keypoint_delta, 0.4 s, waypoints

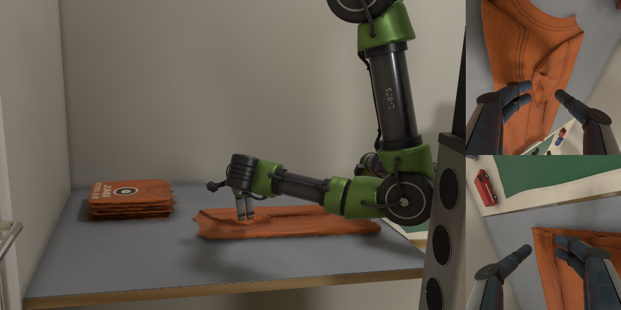R 372 444 1316, -10 83 55, 8 56 -83, 35, tips 0 -27 145, 12 26 147, -12 26 147. L 33 436 1193, 7 82 57, -20 -55 81, 35, tips 0 27 146, 12 -26 147, -12 -26 147. Base. Camera 1307, 0 24 97, 100 -2 0

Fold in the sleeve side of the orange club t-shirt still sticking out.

R495427524508536459512515439t500500500i500499500m500499500 L496432528505530468504515449t500500500i500500500m500500500 B500500500
